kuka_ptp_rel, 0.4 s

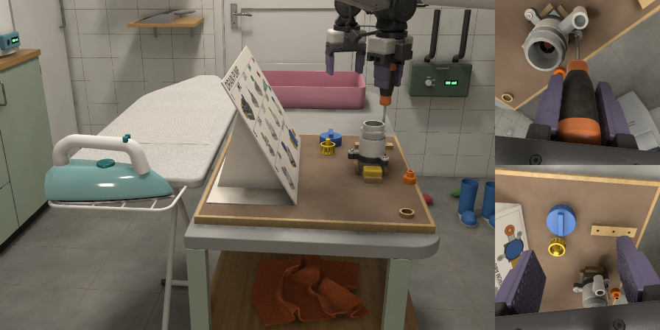R joints 60 41 -77 85 -112 81 75, 560 -260 218, 0 0 -100, -52 -85 0, 70. L joints 77 -12 -109 85 78 -73 95, 360 -178 231, 0 0 -100, -10 -99 0, 29. Torso joints 602. Base. Camera -378 854 523, 72 -59 -38, -64 -77 -1

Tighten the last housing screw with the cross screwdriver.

R: PTP_REL {A1 0.09, A2 0.07, A3 0.04, A4 0.18, A5 0.07, A6 0.15, A7 0.07}
L: PTP_REL {A1 2.41, A2 -0.56, A3 -2.30, A4 0.24, A5 2.59, A6 2.70, A7 -50.82}
L: GRIP(0.2)
SET_torso({t1 -1.5})
